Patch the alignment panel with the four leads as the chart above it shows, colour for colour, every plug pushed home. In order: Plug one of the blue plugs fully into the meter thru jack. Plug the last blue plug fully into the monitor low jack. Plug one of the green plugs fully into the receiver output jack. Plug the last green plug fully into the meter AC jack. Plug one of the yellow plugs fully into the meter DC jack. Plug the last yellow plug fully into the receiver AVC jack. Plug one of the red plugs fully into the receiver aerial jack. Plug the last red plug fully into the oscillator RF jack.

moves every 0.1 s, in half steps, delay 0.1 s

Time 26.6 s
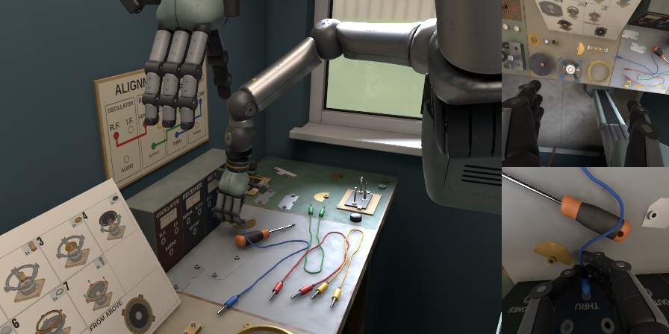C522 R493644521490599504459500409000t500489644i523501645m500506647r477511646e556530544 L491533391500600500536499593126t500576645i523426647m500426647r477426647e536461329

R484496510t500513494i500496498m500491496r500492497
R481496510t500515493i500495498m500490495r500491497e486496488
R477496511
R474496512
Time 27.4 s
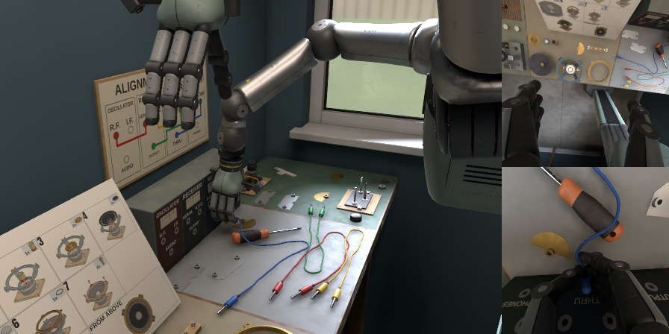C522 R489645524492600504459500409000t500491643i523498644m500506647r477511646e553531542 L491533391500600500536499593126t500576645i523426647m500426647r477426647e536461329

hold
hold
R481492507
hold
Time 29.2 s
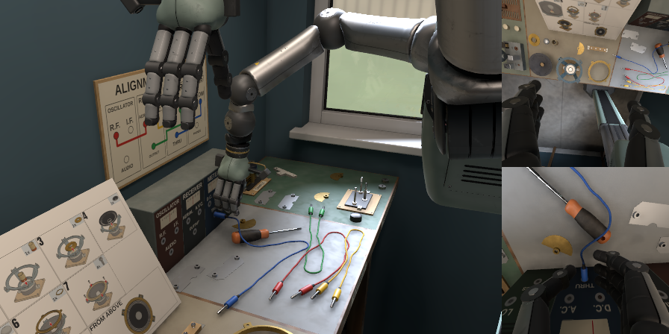C522 R495631519490599504463500407027t500477645i523521646m500521646r477521647e559520546 L491533391500600500536499593126t500576645i523426647m500426647r477426647e536461329

R516472400500450494500
R508486393500442494500
R506496396500440494500
R503500399500440494500e446490440
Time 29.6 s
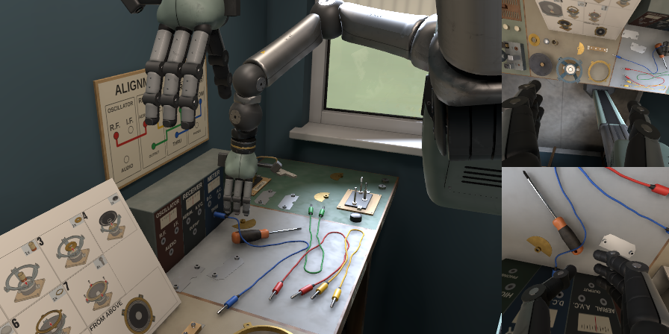C522 R498626497492600500502500400026t500477645i523521646m500521647r477521647e551517538 L491533391500600500536500593126t500576645i523426647m500426647r477426647e536461329

R503506402500440494500
R503512402501438496500
R504520405501440496500
R502528403501440496500
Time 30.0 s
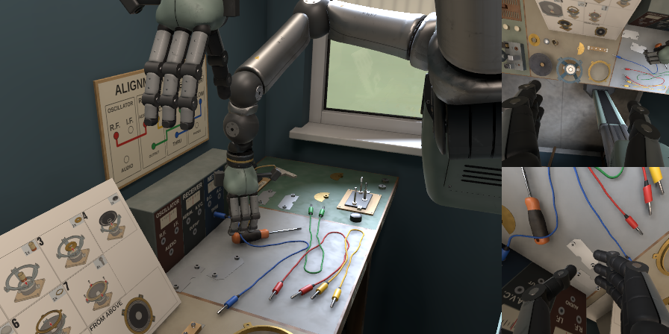C522 R499628476497600499546500411026t500477645i523521646m500521647r477521647e540517524 L491533391500600500536500593126t500576645i523426647m500426647r477426647e536461329

R504542405501444496500
R503552412503450497500e457530412
R502552430501462498500e468530424
R504546450500476500500
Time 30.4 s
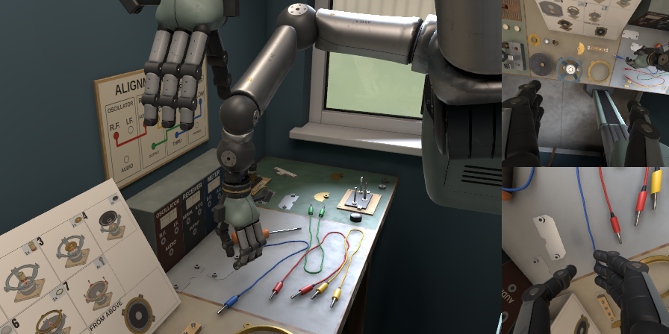C522 R499638456500600500577499436026t500477645i523521646m500521647r477521647e531523506 L491533390500600500536499593126t500576645i523426647m500426647r477426647e536461329

R502532470
R503520484500498503500
hold
R503502500500500500500
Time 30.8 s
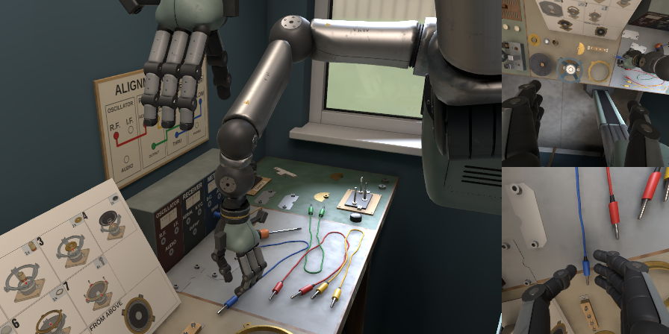C522 R499644450500600500581500442026t500477645i523521646m500521647r477521647e529526501 L491533390500600500536499593126t500576645i523426647m500426647r477426647e536461329

hold
hold
hold
hold
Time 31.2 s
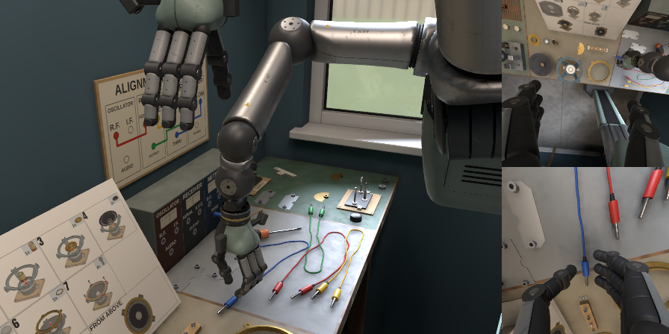C522 R499645450500600500581500442026t500477645i523521646m500521647r477521647e529527501 L491533390500600500536499593126t500576645i523426647m500426647r477426647e536461329

hold
hold
R503498503
hold
R503498503
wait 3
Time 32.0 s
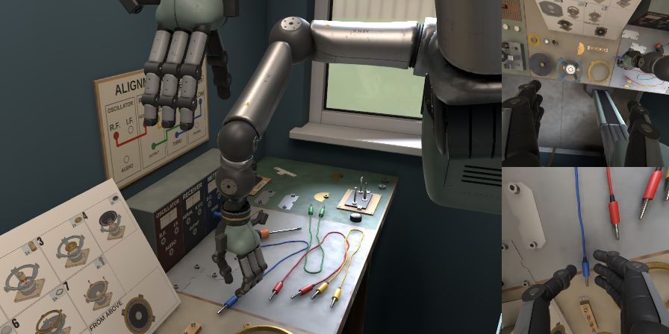C522 R499644450500600500581500442026t500477645i523521646m500521647r477521647e529527501 L491533390500600500536499593126t500576645i523426647m500426647r477426647e536461329

R498510496
R495522490
R497532492
R497534495
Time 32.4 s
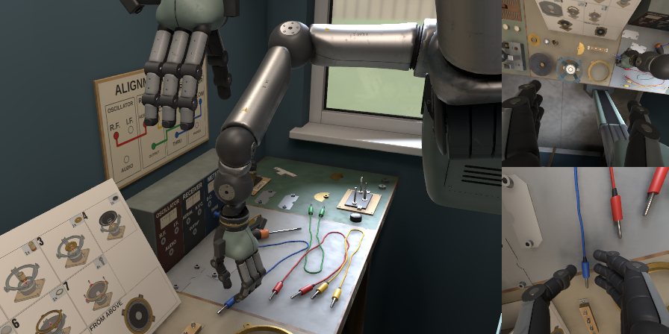C522 R498649449500600500581500442026t500477645i523521646m500521647r477521647e529530499 L491533390500600500536499593126t500576645i523426647m500426647r477426647e536461329

R501530498
R502518501
hold
R503506503
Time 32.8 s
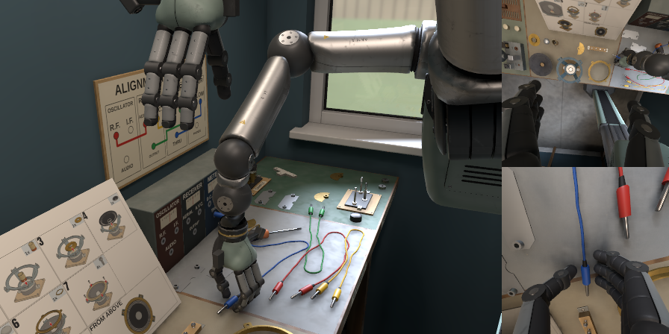C522 R498653448500600500581500442026t500478645i523521646m500521646r477522646e528533497 L491533390500600500536499593126t500576645i523426647m500426647r477426647e536461329

Rr500499500
Rt500499500
Rt500501500i500499500m500499500
Rt500504500i500496500m500495500r500495500
hold
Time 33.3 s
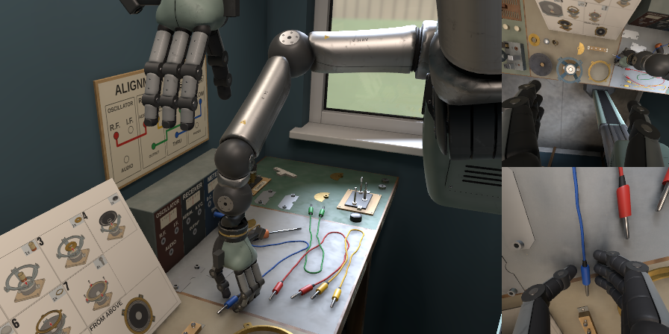C522 R498653448500600500581500442026t500478645i523521646m500521646r477521646e529533498 L491533390500600500536499593126t500576645i523426647m500426647r477426647e536461329

Ri500495500
Rt500505500i500495500m500495500r500495500
Rm500495500
R506506500t500505500i500495500r500496500
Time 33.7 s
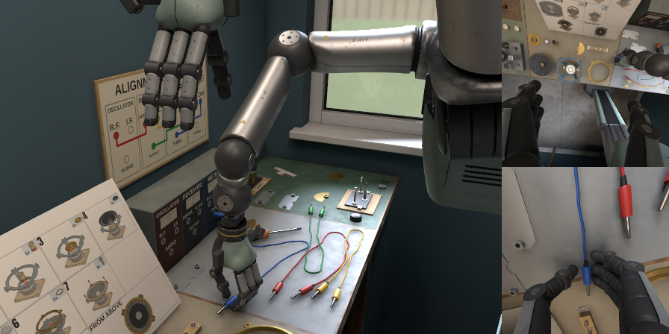C522 R497653449500600500581500442019t500480645i523516646m500516646r477517646e529533498 L491533391500600500536499593126t500576645i523426647m500426647r477426647e536461329

Rt500505500i500496500m500495500r500495500
Rt500505500
R507506498498498499500t500505500
Rt500506500r500498500
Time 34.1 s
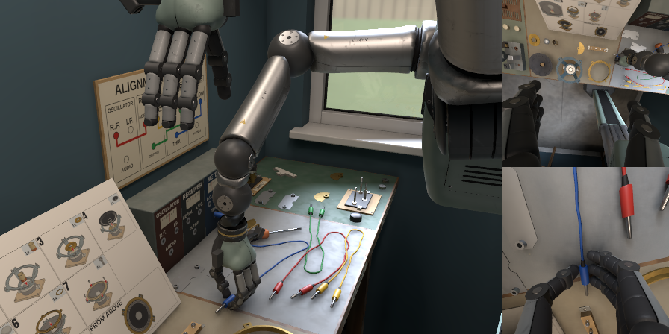C522 R497652449499600501581501442012t500482645i523511646m500511647r477512646e528533498 L491533391500600500536499593126t500576645i523426647m500426647r477426647e536461329

Rt500504499i500499500
Rt500508497i500497499m500496499r500497499
Rt500513494i500494498m500493497r500495498
Rt500513494r500494497
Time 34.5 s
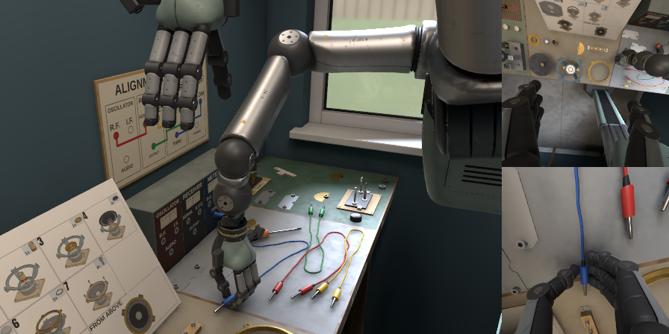C522 R497652449499600501582501442011t500483645i523510646m500511647r477511647e528533498 L491533391500600500536499593126t500576645i523426647m500426647r477426647e536461329

Rt500513495m500493498
Ri500496499m500493498r500495498
hold
hold
R507492498t500518492i500494497m500490496r500492497
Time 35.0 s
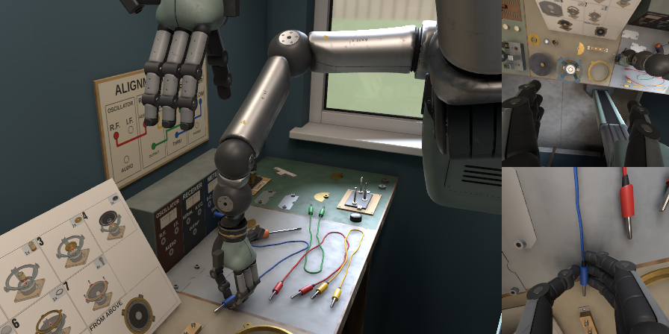C522 R497653449499600500582501442008t500484644i523506646m500510646r477509646e528533498 L491533390500600500536499593126t500576645i523426647m500426647r477426647e536461329

R507476501t500520491i500493497m500489496r500491497
R507456514i500493496r500491496
R513442527500502500500e509454532
R520430550500512500500t500519491r500490496e518444553
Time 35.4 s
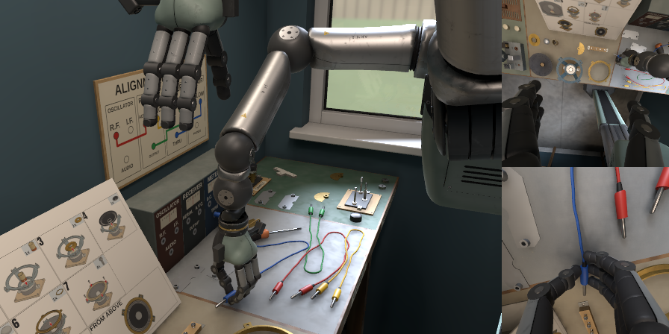C522 R498648449500600500582500442008t500486644i523506645m500511647r477509646e529530500 L491533390501600501536499593126t500576645i523426647m500426647r477426647e536461329

R527426569500522500500i500493497e529442573
R531432583500530500500
R533444590498534499500
R533458596498538499500
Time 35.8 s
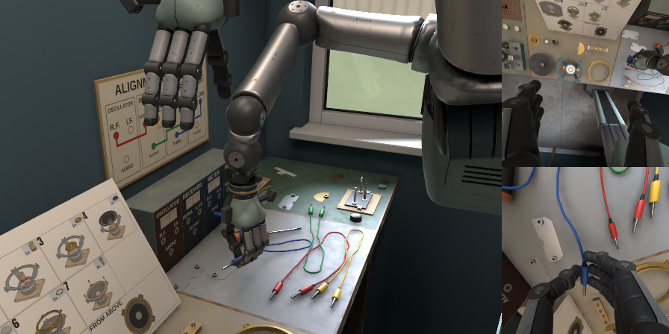C522 R503633463499600500573501431008t500486644i523506645m500511647r477509646e535518515 L491533390500600501536499593126t500576645i523426647m500426647r477426647e536461329

R536472598501540498500
R539484601501540498500e561486580
R538490602500542500500e563490571
R540496604500544500500
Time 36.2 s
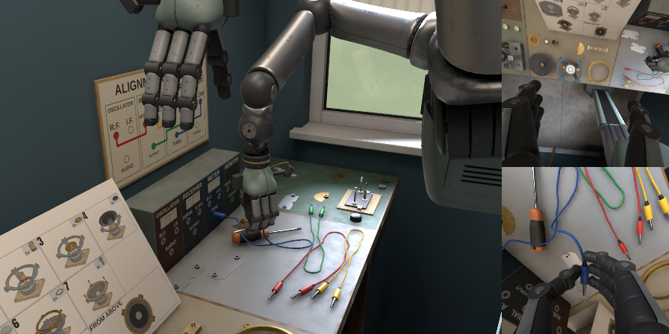C522 R511626487500600500546500411008t500486644i523506645m500511647r477509646e551513538 L491533391500600501536499593126t500576645i523426647m500426647r477426647e536461329

R541500605501544498500
R538504602501544498500e574520565
R537506604500544500500e581530563
R534508604500542500500
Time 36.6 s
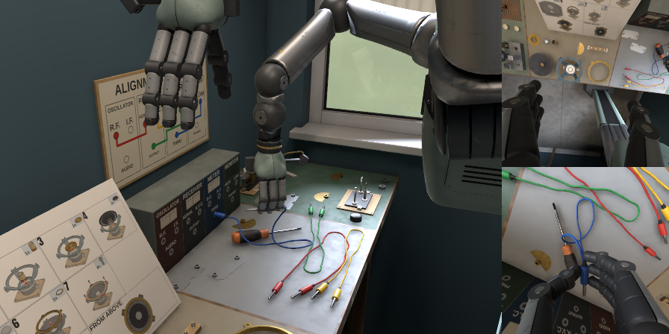C522 R518627507500600500518500402008t500486644i523506645m500511647r477509646e564515549 L491533391500600501536499593126t500576645i523426647m500426647r477426647e536461329

R530508606503540500500e577526546
R524508606503538500500e569530536
R514510603500534500500
R486512594500528500500
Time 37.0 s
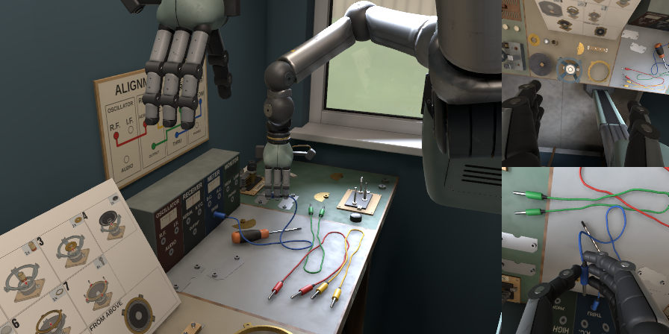C522 R524629530500600500488500401008t500486644i523506645m500511647r477509646e581521560 L491533391500600500536499593126t500576645i523426647m500426647r477426647e536461329

R462512583501524498500
R447510557503514500500
R450508533
R463504515502500501500
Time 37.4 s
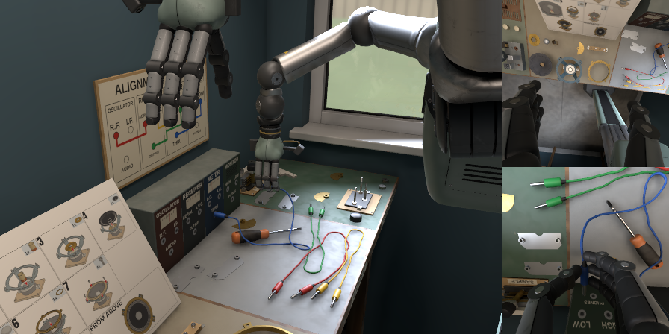C522 R517632548501600500471500404008t500486644i523506645m500511647r477509646e581524560 L491533391500600500536500593126t500576645i523426647m500426647r477426647e536461329

R481500507
R495498503
hold
hold
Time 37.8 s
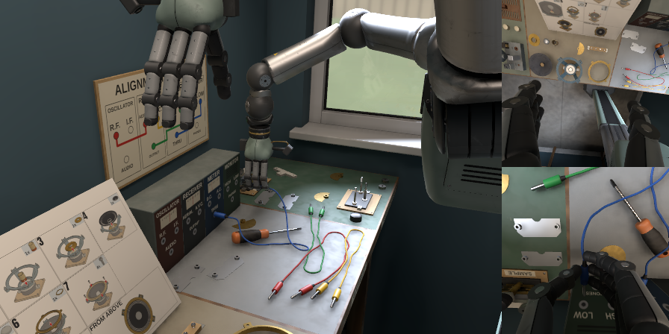C522 R512632551500600500471500404008t500486644i523506645m500511647r477509646e577525558 L491533391500600500536500593126t500576645i523426647m500426647r477426647e536461329

hold
hold
hold
R503498497
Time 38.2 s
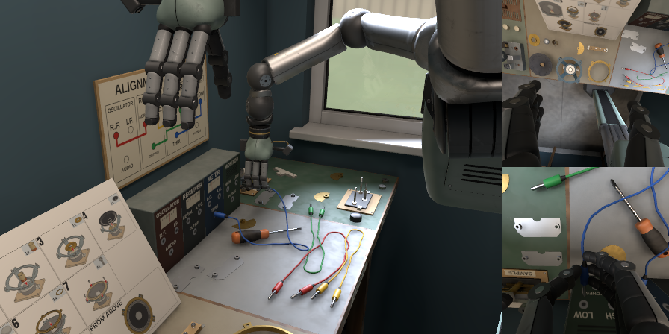C522 R512632551500600500471500404008t500486644i523506645m500511647r477509646e577525558 L491533391500600500536500593126t500576645i523426647m500426647r477426647e536461329

R501498496
R501498496
hold
hold
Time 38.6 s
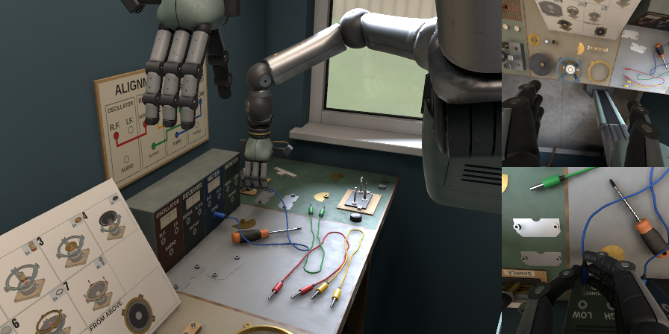C522 R511632550500600500471500404008t500486644i523505645m500511647r477509646e576525558 L491533391500600500536500593126t500576645i523426647m500426647r477426647e536461329

R490498502499504502500
R481496507499508502500
R481496507
R486496504
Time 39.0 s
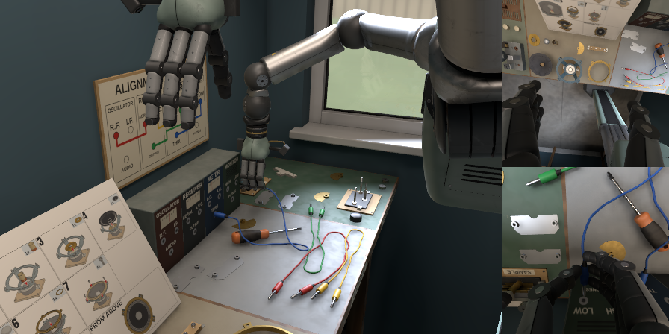C522 R509632551500600500467500405008t500486644i523505645m500511647r477509646e575525557 L491533391500600500536500593126t500576645i523426647m500426647r477426647e536461329

R489498504e485496492
R490498505e484496491
R489496506
R485498505
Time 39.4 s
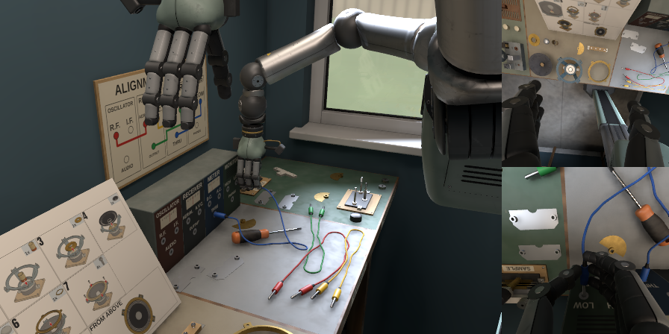C522 R506632553500600500467500405008t500486644i523506645m500511647r477509646e572525556 L491533391500600500536500593126t500576645i523426647m500426647r477426647e536461329

R486500504
R489498504
R489498504
hold
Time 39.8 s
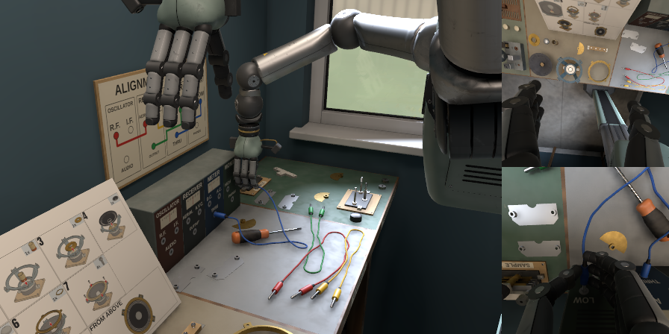C522 R504632554500600500467500405008t500486644i523506645m500511647r477509646e570525554 L492533391500600500536500593126t500576645i523426647m500426647r477426647e536461329

hold
hold
R498498499m500487495
R503498497500502503500t500513494i500497498m500492496r500495497
R510500495502506504500t500503498i500506500m500500498r500502499
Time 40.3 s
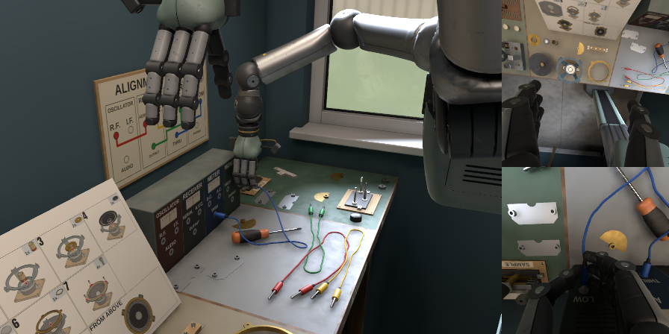C522 R504632553499600500467500406008t500486644i523506645m500511647r477509646e570525555 L491533391500600500536500593126t500576645i523426647m500426647r477426647e536461329

R517504493502510507500t500496500i500511501m500505499r500508500
R522506490503512508500t500495501i500511502m500506500r500508501
R525504490503510508500t500495501i500509501m500506500r500507501
R514500493502506504500i500504501m500503501r500503501
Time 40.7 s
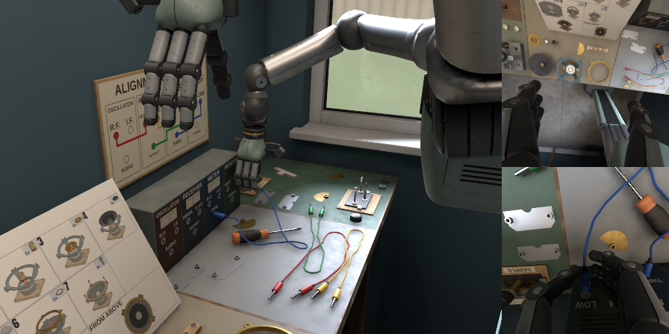C522 R507633552494600502460500408018t500482645i523517647m500517646r477517646e577526558 L491533391500600500536500593126t500576645i523426647m500426647r477426647e536461329

Rt500498500i500501500m500501500
hold
Rt500501500i500499500m500499500
R503498500
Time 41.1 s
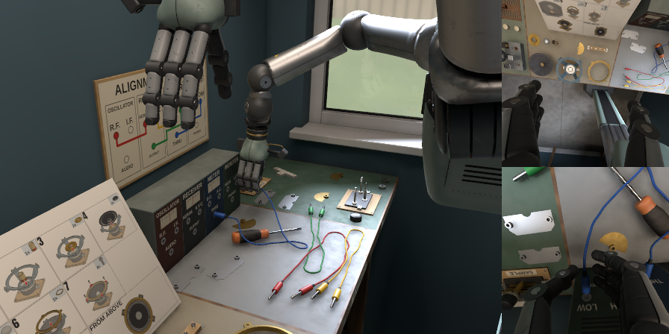C522 R507633552494600502459500409020t500480645i523518647m500518646r477518647e577526558 L491533391500600500536500593126t500576645i523426647m500426647r477426647e536461329

hold
hold
hold
Rt500503500i500496500m500496500r500496500
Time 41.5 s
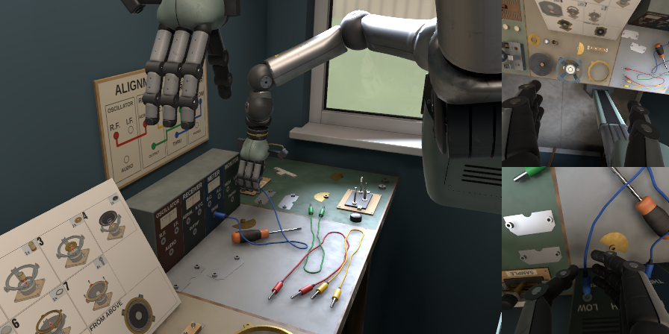C522 R507633552494600502459500409019t500481645i523517647m500517647r477518647e577526558 L491533391500600500536500593126t500576645i523426647m500426647r477426647e536461329

Rt500504500i500495500m500495500r500494500
Rt500504500i500495500m500495500r500494500
Rt500504500i500495500m500495500r500494500
Rt500504500i500495500m500495500r500494499
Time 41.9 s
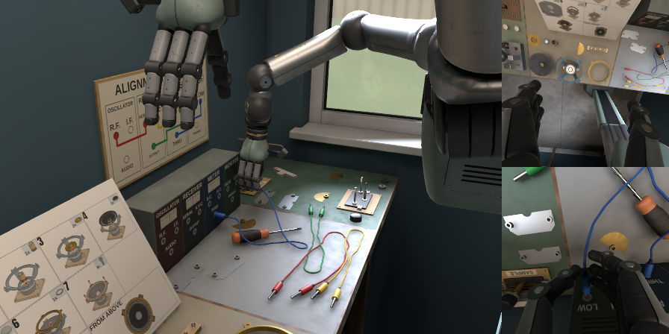C522 R507633552494600502459500409011t500485645i523513647m500513647r477513647e577526558 L491533391500600500536500593126t500576645i523426647m500426647r477426647e536461329

Rt500504500i500494500m500495500r500498499
Rt500499500i500494500m500495500
Rt500499500i500494500m500494500
Ri500494500m500494500
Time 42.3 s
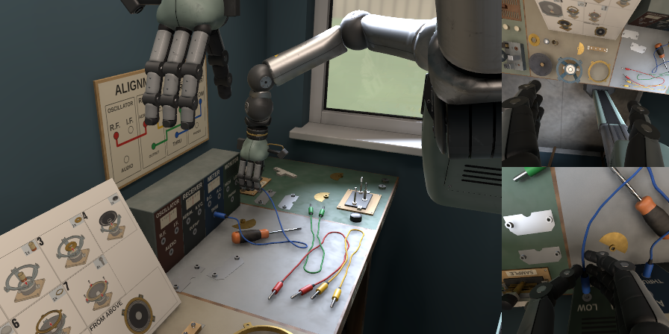C522 R507633552494600502459500409004t500486645i523507647m500508647r477512647e577526558 L491533391500600500536500593126t500576645i523426647m500426647r477426647e536461329

Rt500501500m500499500
Rt500508498i500496498m500496498r500496499
Rt500514494i500494496m500493496r500492497
Rt500518492i500492495m500490495r500490496
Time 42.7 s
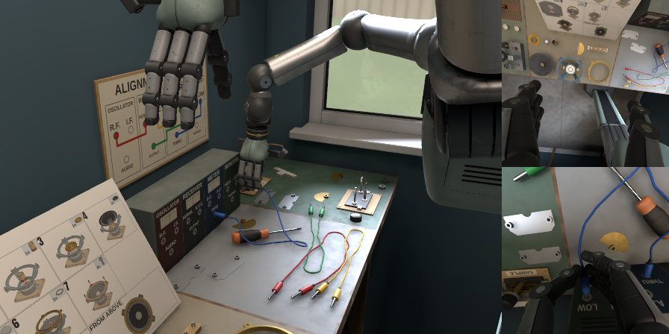C522 R507633552494600502459500409001t500487645i523502646m500506647r477511647e577526558 L491533391500600500536500593126t500576645i523426647m500426647r477426647e536461329

hold
R500498500
R496498502
R490498505
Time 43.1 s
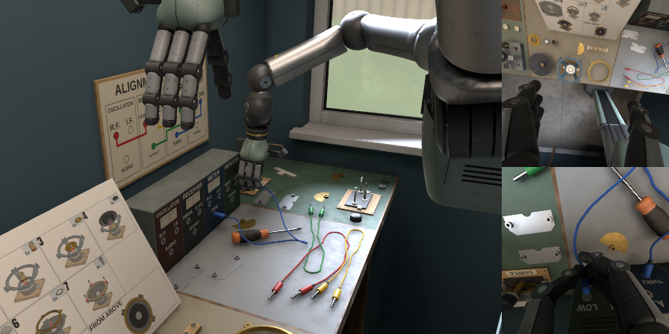C522 R507633552494600502459500409000t500489644i523499644m500506647r477511647e577526558 L491533391500600500536500593126t500576645i523426647m500426647r477426647e536461329

R483498507
R482498508
R478496510
R475494510
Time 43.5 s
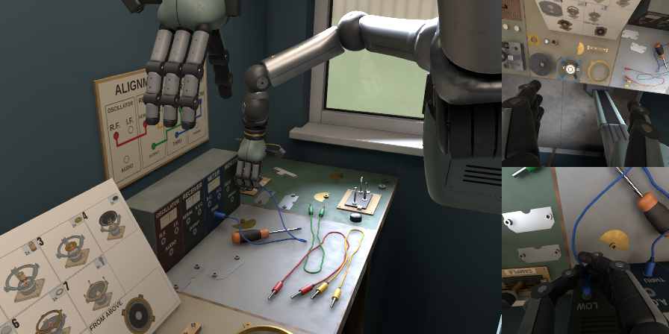C522 R505634553495600502459500409000t500490644i523498644m500507647r477511647e574526557 L492533391500600500536499593126t500576645i523426647m500426647r477426647e536461329

R475496510
R479496508
R482494508
R485492505
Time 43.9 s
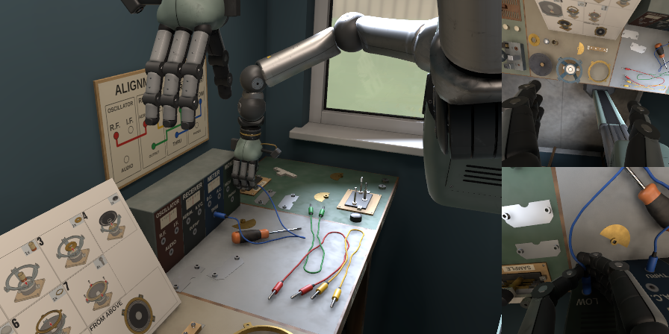C522 R503634554495600502459500409000t500491643i523497643m500506647r477511647e572527556 L491533391500600500536500593126t500576645i523426647m500426647r477426647e536461330

hold
hold
hold
R494492498
R501490496t500506496i500505501m500496497r500494497
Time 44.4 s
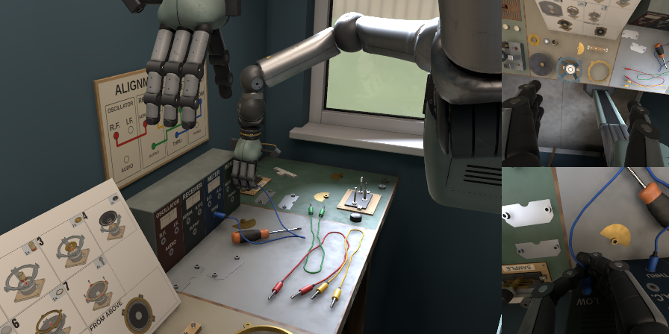C522 R503634554495600502459500409000t500492643i523497643m500505647r477511647e572527556 L491533391500600500536500593126t500576645i523426647m500426647r477426647e536461330

R502492494t500495500i500516503m500507499r500503499
R505488494t500487501i500522503m500512499r500509500
R511472491t500486502i500521502m500514500r500510500
R523458489502502501500t500488502i500512501m500511501e517476507
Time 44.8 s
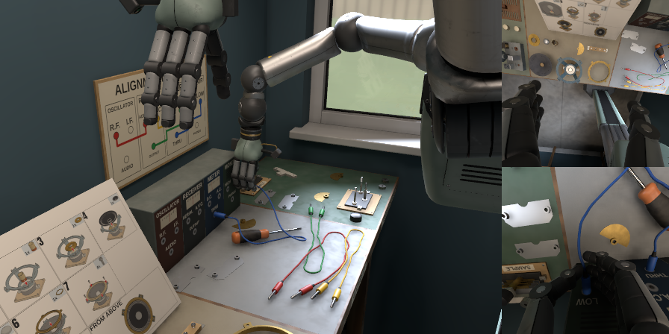C522 R503633554494600502459500409011t500485644i523513646m500513646r477516646e575526557 L491533391500600500536500593126t500576645i523426647m500426647r477426647e536461329

R547456483500512500500t500494501e539472516
R568458477498526499500t500498500r500501500
R584472477498542499500
R587480480498556499500
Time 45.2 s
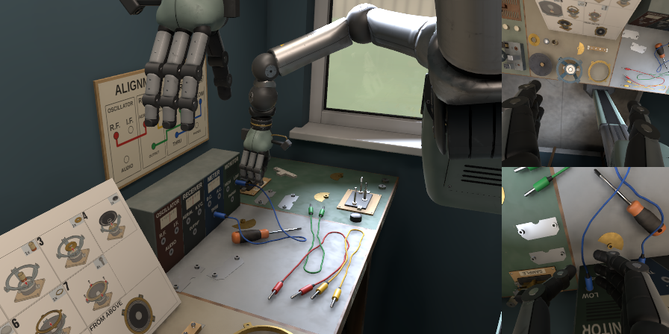C522 R514624550494600503447499415027t500477645i523521646m500521647r477521646e587521562 L491533391500600500536499593126t500576645i523426647m500426647r477426647e536461329

R584494483498562496500
R577500485498562496500
R574508485497564497500
R573514487497564497500e550510509
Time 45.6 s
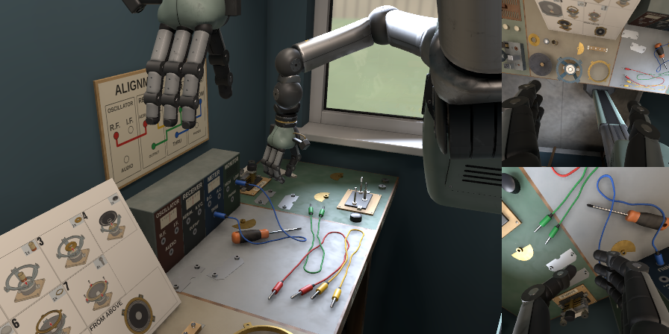C522 R530623547497600504418500442027t500477645i523521646m500521647r477521646e597523564 L491533391500600500536500593126t500576645i523426647m500426647r477426647e536461329

R567524487497562497500
R566534488496562499500
R563550489497564500500
R557558489498562499500
